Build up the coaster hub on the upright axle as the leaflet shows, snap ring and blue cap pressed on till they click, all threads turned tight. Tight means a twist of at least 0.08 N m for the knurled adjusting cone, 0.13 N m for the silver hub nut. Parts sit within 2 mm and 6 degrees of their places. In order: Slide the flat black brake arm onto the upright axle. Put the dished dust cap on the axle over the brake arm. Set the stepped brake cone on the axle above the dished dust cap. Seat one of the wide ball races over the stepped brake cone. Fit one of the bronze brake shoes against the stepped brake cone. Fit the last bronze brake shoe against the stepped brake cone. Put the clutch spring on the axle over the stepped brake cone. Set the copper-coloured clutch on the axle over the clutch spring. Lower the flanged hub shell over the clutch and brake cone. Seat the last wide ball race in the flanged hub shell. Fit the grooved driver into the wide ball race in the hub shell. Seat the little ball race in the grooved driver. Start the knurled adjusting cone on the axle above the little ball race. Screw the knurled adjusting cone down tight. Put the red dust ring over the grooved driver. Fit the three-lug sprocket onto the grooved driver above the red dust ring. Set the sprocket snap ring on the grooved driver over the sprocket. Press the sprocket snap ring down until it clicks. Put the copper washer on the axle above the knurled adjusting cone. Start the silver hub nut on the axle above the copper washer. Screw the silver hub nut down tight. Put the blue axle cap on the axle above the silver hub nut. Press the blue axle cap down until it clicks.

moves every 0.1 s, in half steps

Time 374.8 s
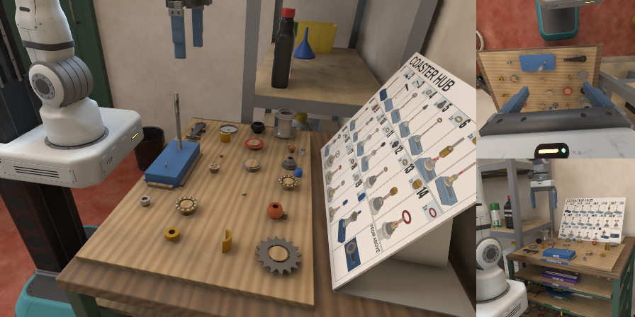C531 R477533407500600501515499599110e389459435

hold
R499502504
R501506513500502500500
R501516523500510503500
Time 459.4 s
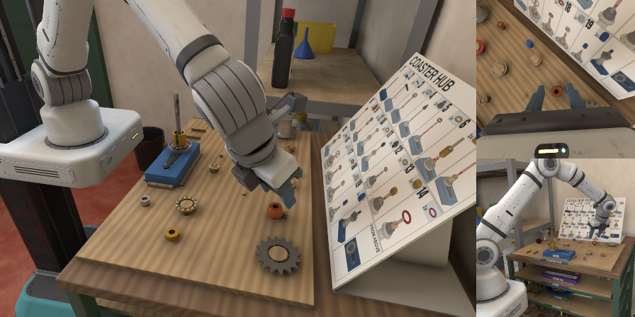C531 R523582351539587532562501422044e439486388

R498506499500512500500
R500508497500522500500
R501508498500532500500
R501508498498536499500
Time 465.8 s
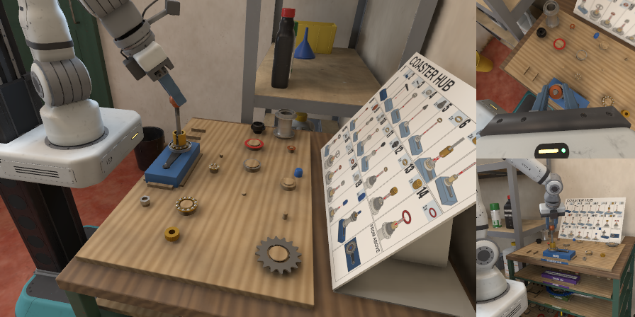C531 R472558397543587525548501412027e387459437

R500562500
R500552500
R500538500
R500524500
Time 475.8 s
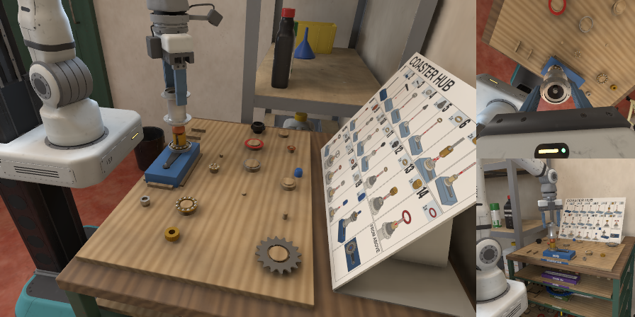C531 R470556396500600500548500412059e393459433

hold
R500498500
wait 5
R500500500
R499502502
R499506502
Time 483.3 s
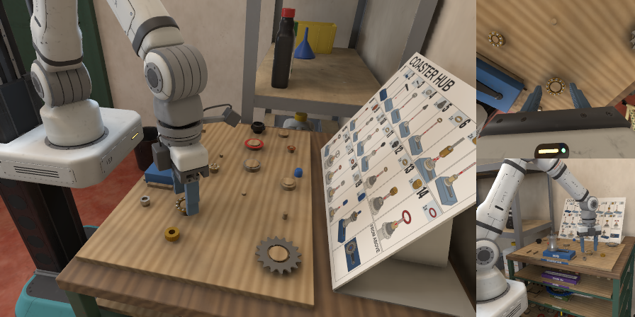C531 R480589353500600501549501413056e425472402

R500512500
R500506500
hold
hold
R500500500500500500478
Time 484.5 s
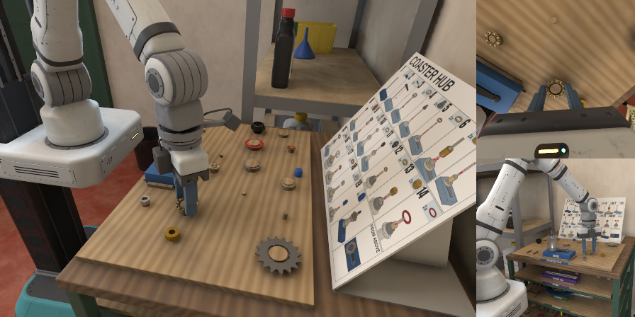C531 R481590353500600501549501413039e426473401

hold
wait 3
R500490500
R499478502
R495462514
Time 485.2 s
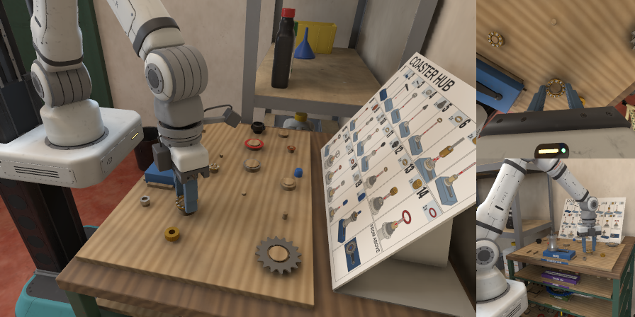C531 R481588353500600501549501413039e425472402

R493448527
R490432546
R485422563
R481418572
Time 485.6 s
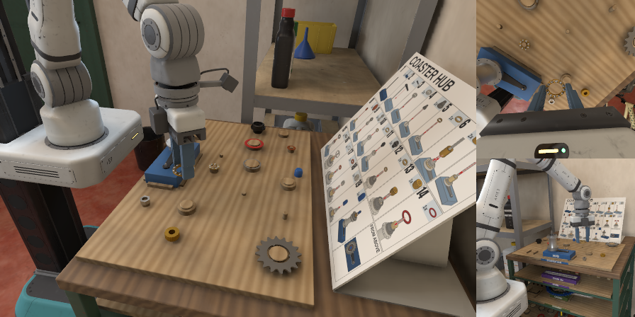C531 R478574362500600500549500413039e416466412

R480420577
R481424579
R481426582
R481432582
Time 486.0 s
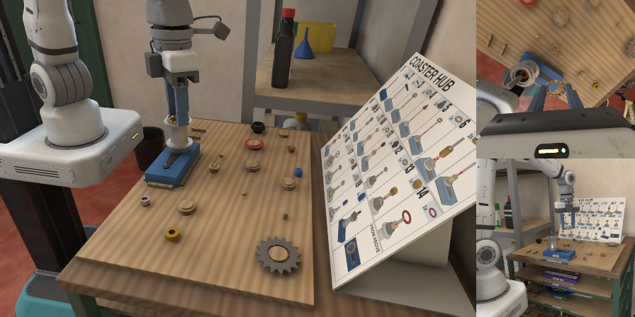C531 R474557379500600500549500413039e402460426

R483440581
R484460572
R487482557
R493514534
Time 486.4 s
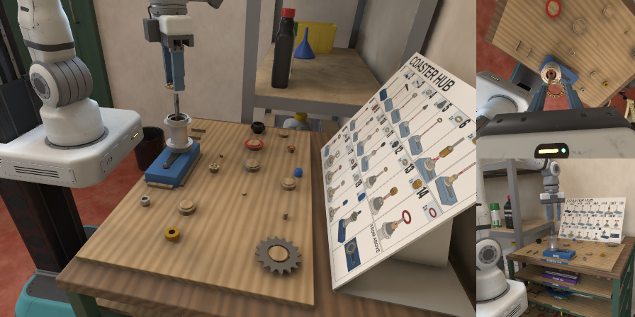C531 R471548394500600500549500413039e391459434

R499542516
R501556506
R500554500
R500540500
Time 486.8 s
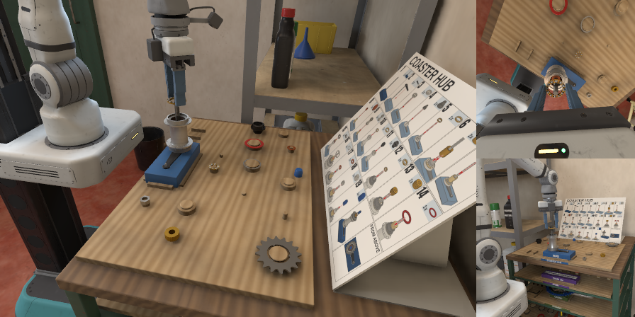C531 R470558397500600501549501413039e394459433

R500526500
R501514498
R500508500
hold
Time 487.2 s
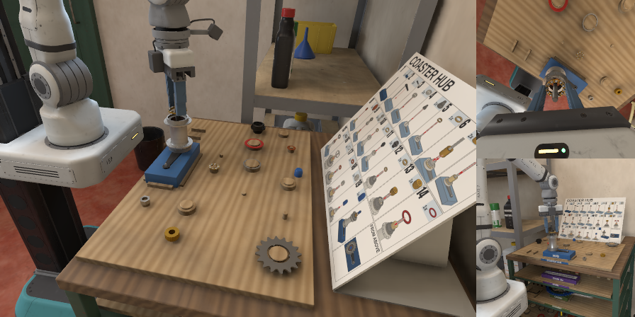C531 R470562397500600501549501413039e396459432

R500500500
hold
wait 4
R498502499
R498506499
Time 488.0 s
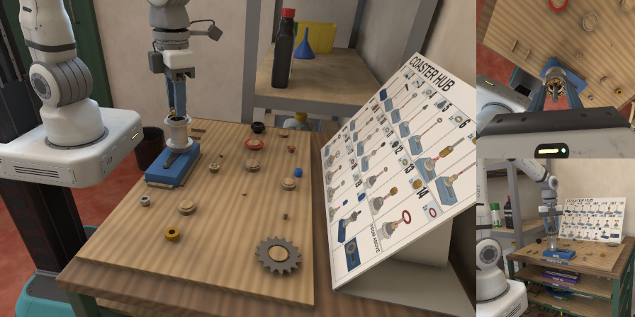C531 R470563396500600501549501413039e396459432

R498510499
R500512500
R500512500
R500512500
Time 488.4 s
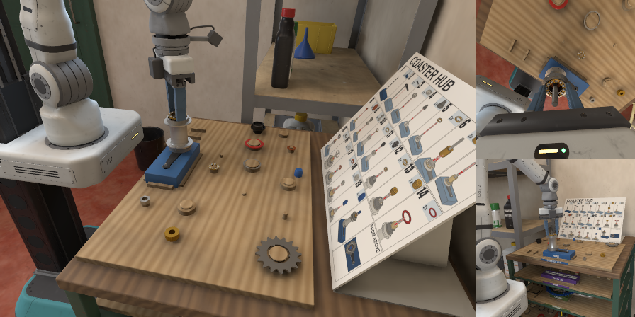C531 R470565396500600501549501413039e397459431

hold
hold
R500502500500502500510
R500502500500502500508
hold
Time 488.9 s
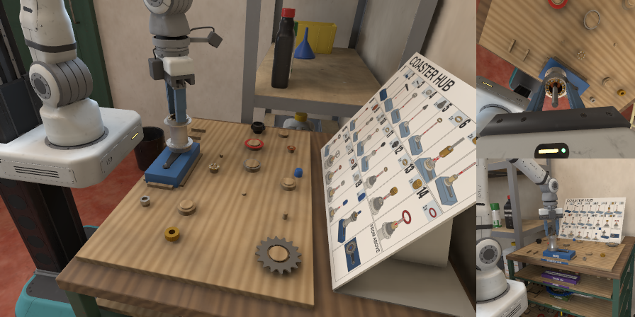C531 R470565396500600501548501412046e397459431

hold
hold
R500494500
R500488500500498500500
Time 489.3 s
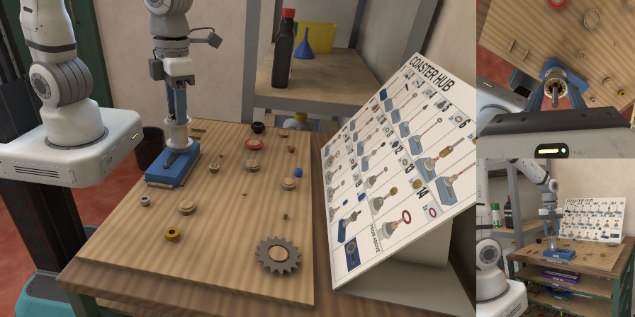C531 R470565396500600501548501412047e397459431

R500488500
R500490500
R500494500
hold
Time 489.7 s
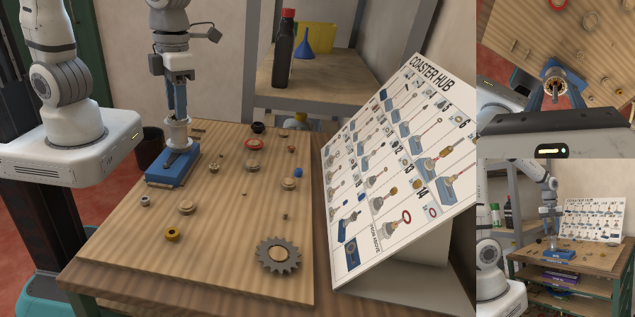C531 R470563396500600501549501413047e396459431

hold
R500500500500500500482
hold
hold
hold
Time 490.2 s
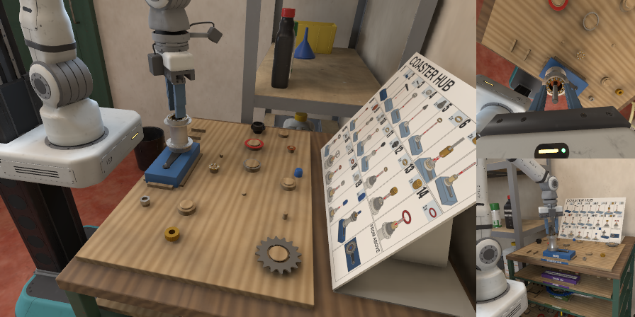C531 R470563396500600501549501413031e396459431

hold
hold
R500502500
R500506500
R500510500
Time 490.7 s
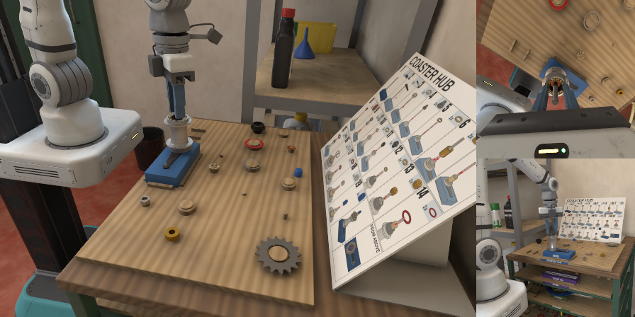C531 R470564396500600501549501413029e396459431

R500512500
R500514500
R500516500
R500522500
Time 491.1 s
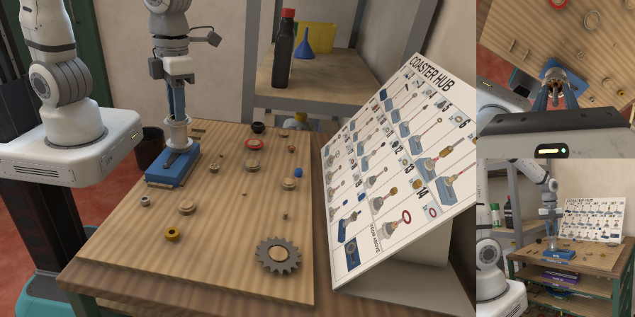C531 R470565396500600501549500413029e397459431

R501526498
R501530498
hold
hold
R500518500
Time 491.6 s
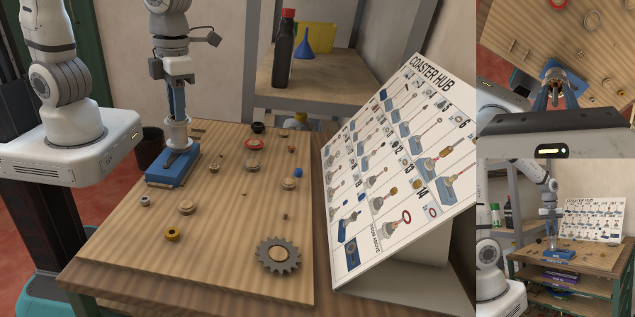C531 R470565396500600501549501413029e398459431

R500506500499500502521
R500484500
R500464500500500500500
R500460503
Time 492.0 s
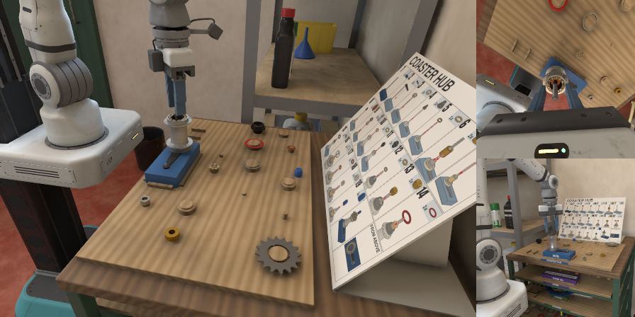C531 R470560396500600501549501413043e395459432

R507472507
R525488520
R542500534
R559510549
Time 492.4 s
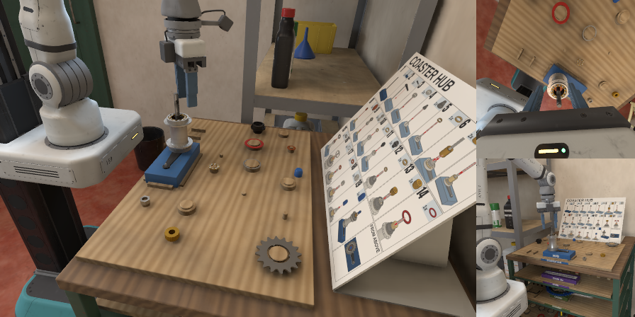C531 R477558402499600500549501413050e397459432

R572516558
R577520564
R579524565
R579528565
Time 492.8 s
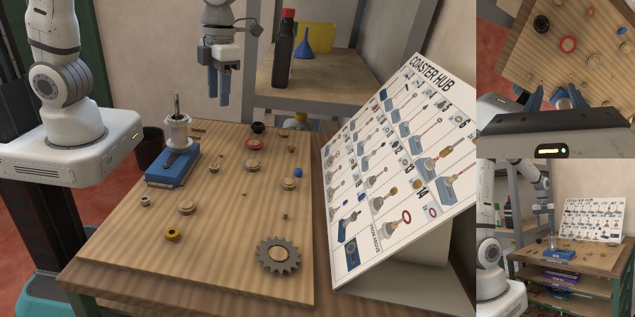C531 R493563416499600500549501413050e410461431

R577530564
R576534563
R574538562
R567542557
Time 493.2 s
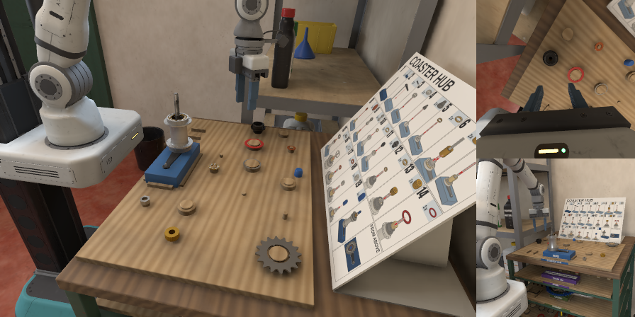C531 R509571430499600500549501413050e426466433

R557544547501502498500
R540540533
R525536520
R513528509
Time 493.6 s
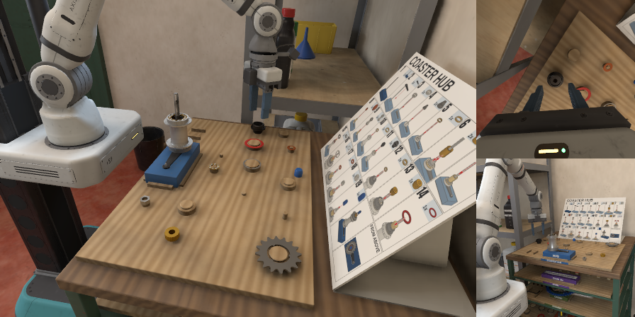C531 R517580436499600500548501412050e437471435

R503520502
R500510500
R500506500
hold
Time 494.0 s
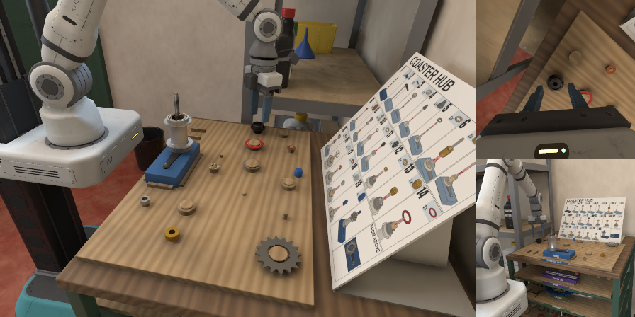C531 R517582436499600501548501412050e439472435

hold
hold
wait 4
R498508499
R497516500
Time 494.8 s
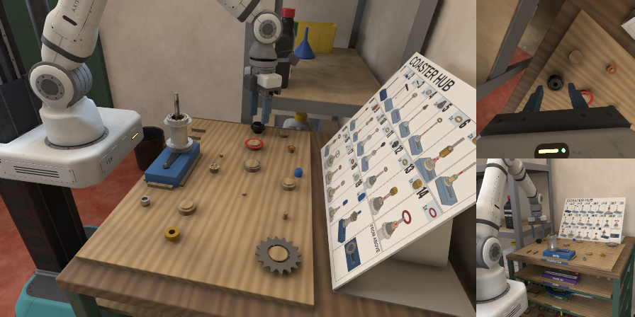C531 R517583436499600501548501412050e439473435

R499522502
R500524500
R500520500
R500514500
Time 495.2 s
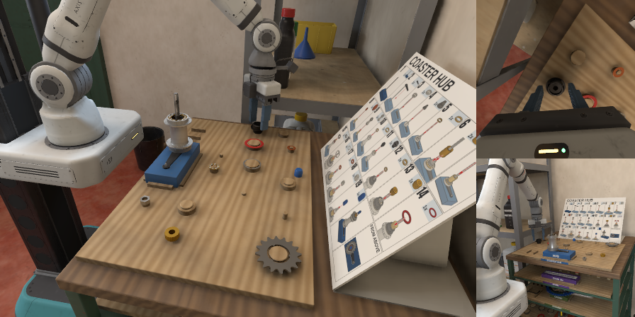C531 R517588437499600501548501412050e441474435

R500508500
hold
hold
R500498500500500500480
hold
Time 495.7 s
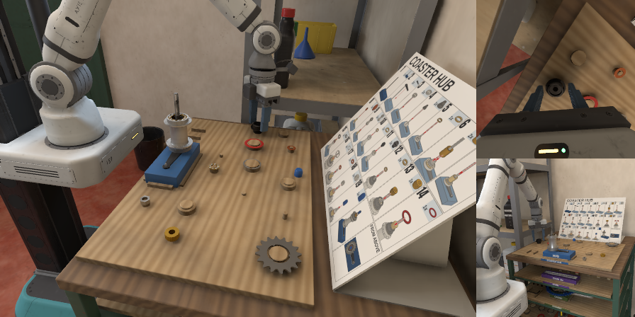C531 R517588436499600501548501412050e442474435

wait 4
R500500500500500500495
hold
hold
R500490500
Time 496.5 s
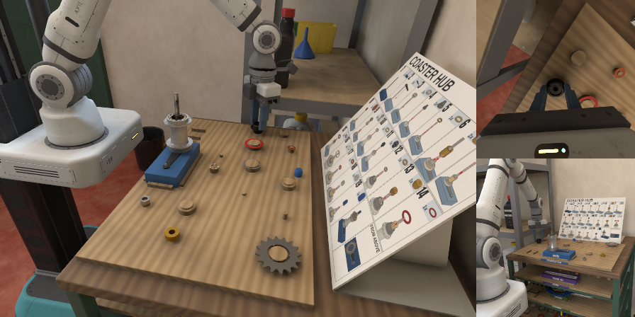C531 R517588436499600501548501412034e442474435

R498480499
R492466494500498500500
R484454489500496500500
R470440477500490500500
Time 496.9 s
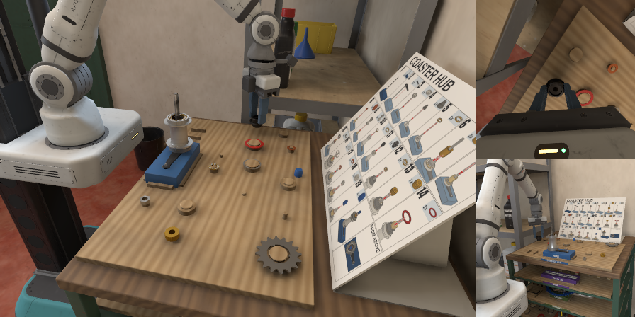C531 R516582435499600501549501413034e437472435

R456432465500482500500
R444430454500476500500
R438432449500472500500
R436436445500470500500
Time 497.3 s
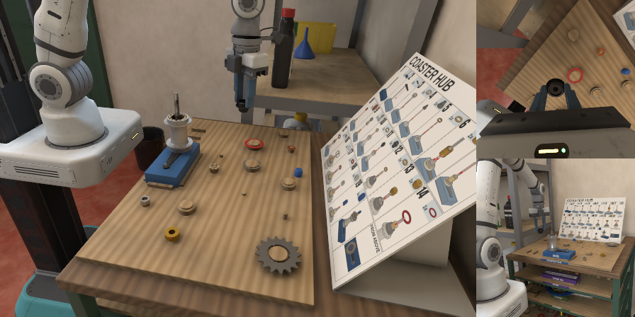C531 R505567426500600501564501423034e422465432

R433440443499472502500
R431444442499472502500
R431446442499470502500
R428448442499472502500
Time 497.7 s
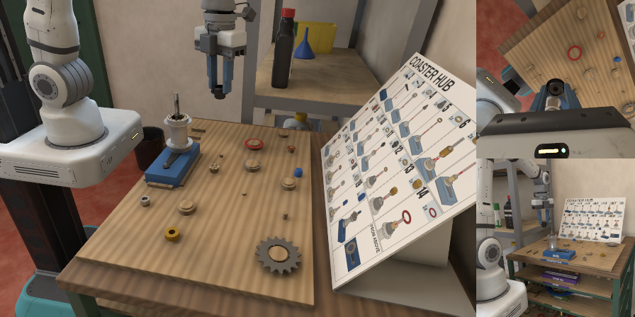C531 R490554413500600501579501439034e405460431

R429452441499474502500
R433460443499480502500
R441468449500486500500
R451478458
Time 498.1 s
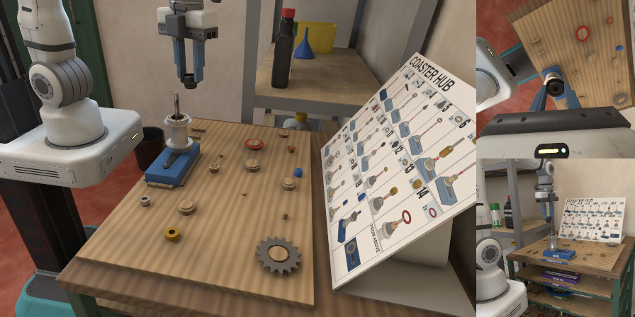C531 R476546401500600501588501452034e392459434

R463490469499498502500
R478502482
R491510491
R498510496
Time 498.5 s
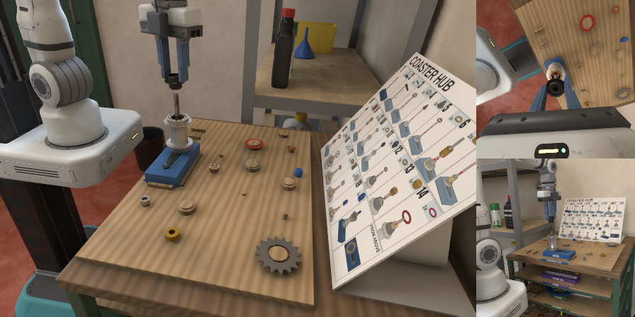C531 R470545397499600501588501453034e390459435

R500506500
R500502500
hold
R500500500
hold
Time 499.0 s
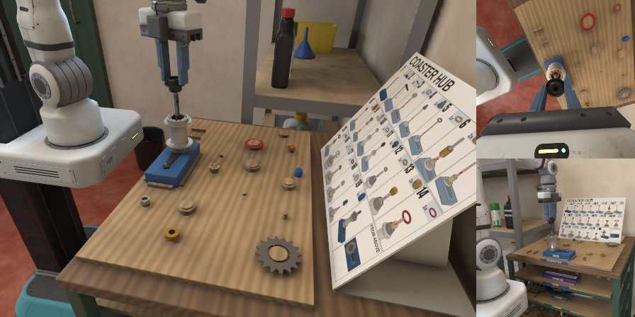C531 R470546397499600501588501452034e390459434

hold
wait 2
R500500500500504500500
R500502500500508500500
R500506500500506500500
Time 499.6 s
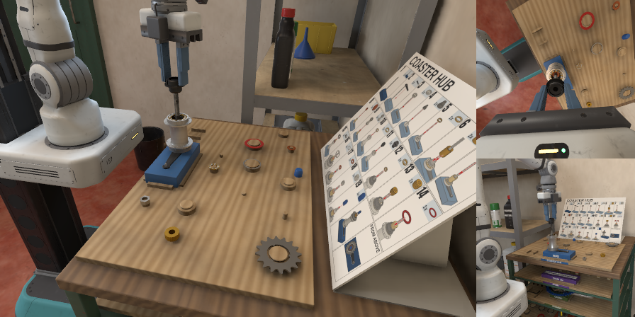C531 R470547397499600501586501449034e390459434

R500510500500504500500
R500512500
R500514500501502498500
R500522500
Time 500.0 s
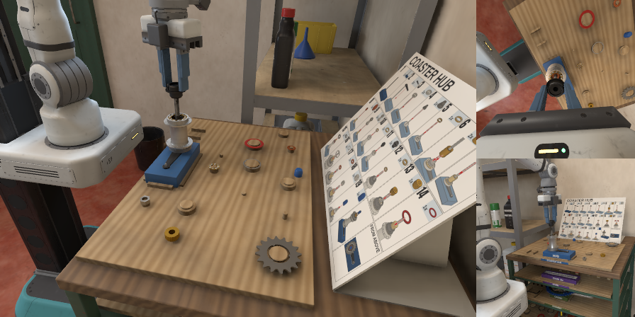C531 R470550397500600501585501448034e391459434

R498532499500500500500
R500542500
R500550500
R500542500
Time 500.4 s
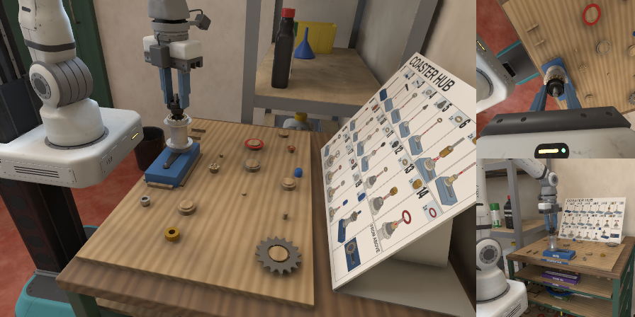C531 R470560397499600501585501448034e394459432

R500528500
R499518502
R499514502
R500506500
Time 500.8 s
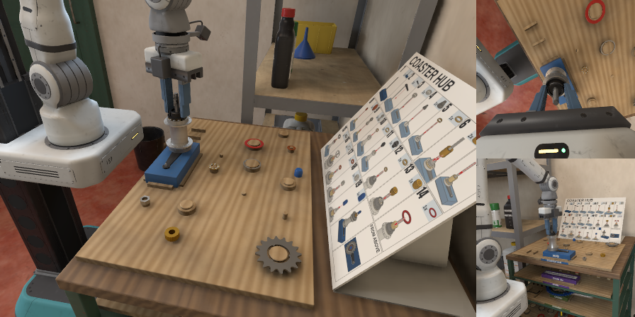C531 R470564397500600501585501448034e396459431

hold
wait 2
R500500500500500500510
R500500500500500500508
hold
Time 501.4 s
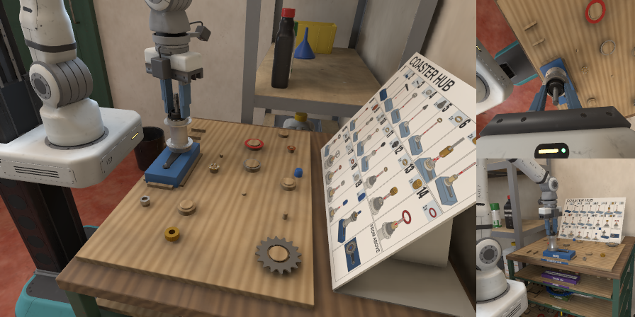C531 R470564397500600501585501448039e397459431

hold
R498494499
R498482499
R500462500500498500500
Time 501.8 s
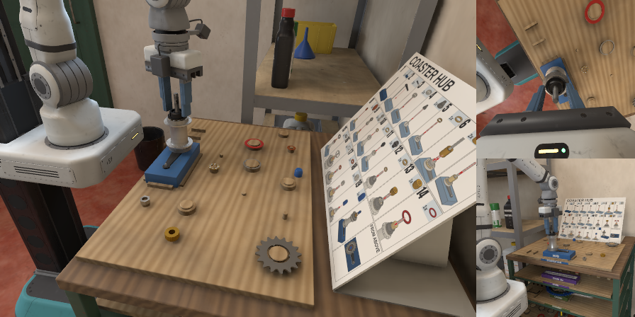C531 R470562397500600501585501448042e396459432

R504440498500492500500
R515434493500484500497
R529446483500474500500
R540476477500466500500
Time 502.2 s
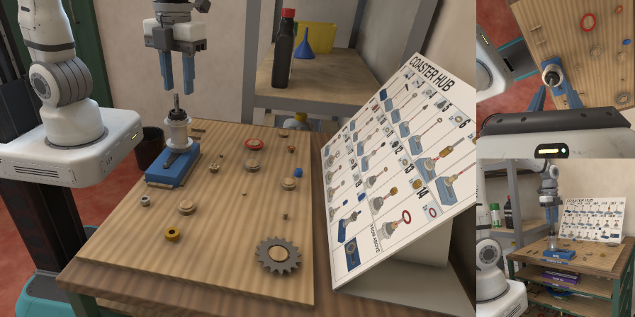C531 R473550395500600501591500459039e394459432

R546506473500462500500
R544528475500462500500
R540540477500464500500
R533546481500464500500
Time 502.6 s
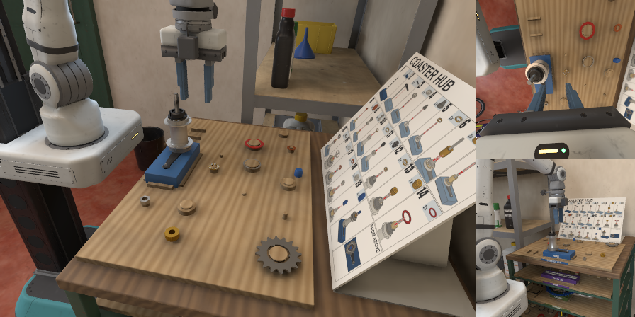C531 R483554389499600501599501486039e405461427

R529550483500464500500
R524554487498464499500
R520558489498464499500
R516560491500464500500
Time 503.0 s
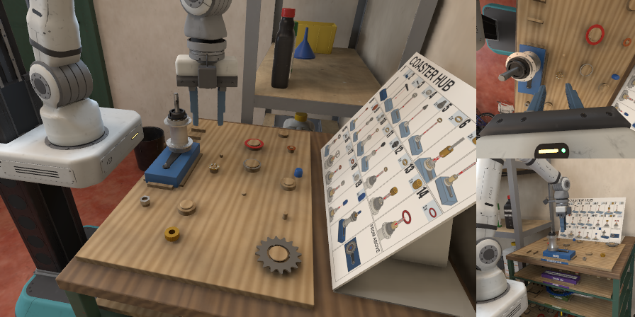C531 R488566387499600501599500513039e414463422

R514564490500466500500
R512562494500476500500
R507556497500486500500
R503544500
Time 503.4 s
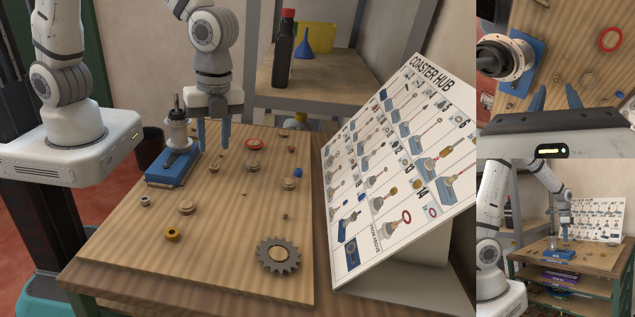C531 R490580385499600501595501532039e423466418

R500528500
R500516500
R500508500
R500504500
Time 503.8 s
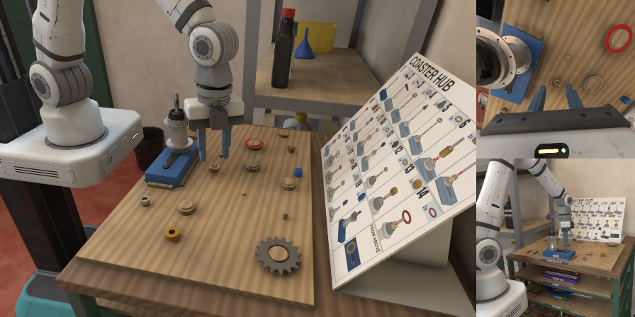C531 R491584385499600501595501532039e425467417

hold
hold
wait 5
R498508499
R498514499
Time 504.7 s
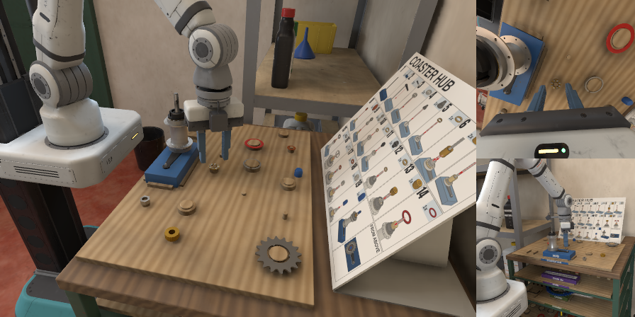C531 R490586385499600501595501532039e425468417

R500520500
R500520500
R500518500
R500512500
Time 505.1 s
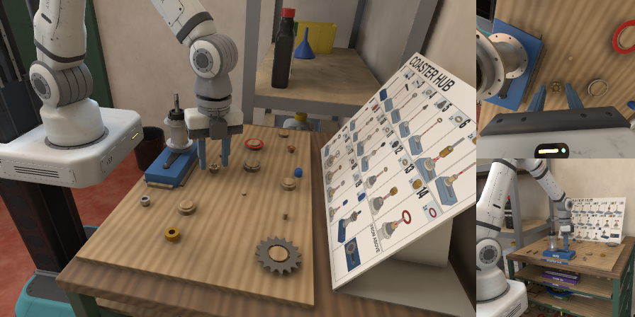C531 R490590385499600501595501532039e428469416

hold
hold
R500500500501498498480
hold
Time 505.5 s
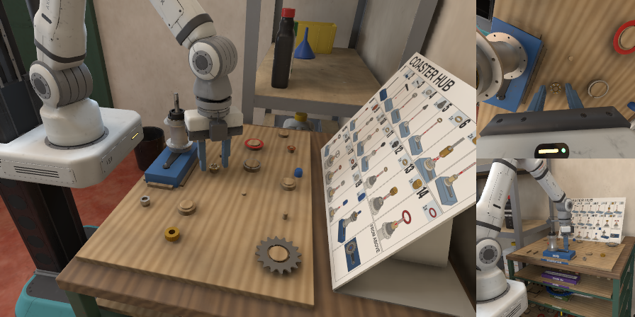C531 R490590385500600501594500533039e428469415

R500500500500500500500
hold
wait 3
R500498500500500500495
hold
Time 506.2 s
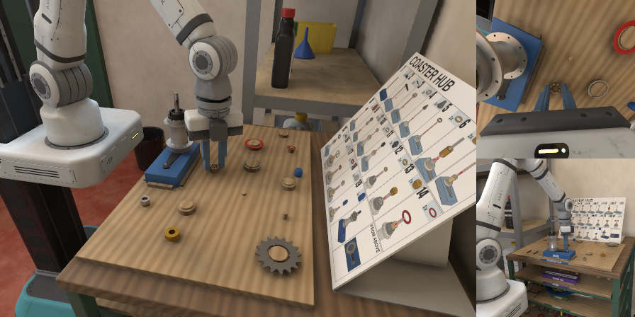C531 R490590385500600501594500533022e428469415

hold
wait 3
R500490500
R497478500
R497462500
